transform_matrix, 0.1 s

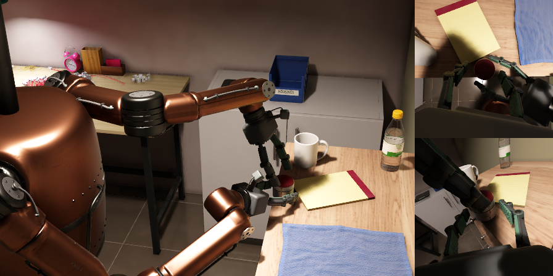R 682 190 974, 59 74 -34, 78 -62 0, 84. L 683 208 1028, 40 -16 -90, -38 -93 0, 85. Camera 638 -1201 1976, -10 86 -51, 99 9 -4
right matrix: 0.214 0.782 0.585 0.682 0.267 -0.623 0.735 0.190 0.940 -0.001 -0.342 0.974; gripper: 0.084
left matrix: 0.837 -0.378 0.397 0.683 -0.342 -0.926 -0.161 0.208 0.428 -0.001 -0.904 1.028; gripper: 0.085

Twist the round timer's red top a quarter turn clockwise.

right matrix: 0.217 0.777 0.591 0.684 0.265 -0.630 0.730 0.192 0.940 -0.002 -0.342 0.971; gripper: 0.050
left matrix: 0.836 -0.378 0.398 0.686 -0.342 -0.926 -0.161 0.204 0.429 -0.001 -0.903 1.019; gripper: 0.050
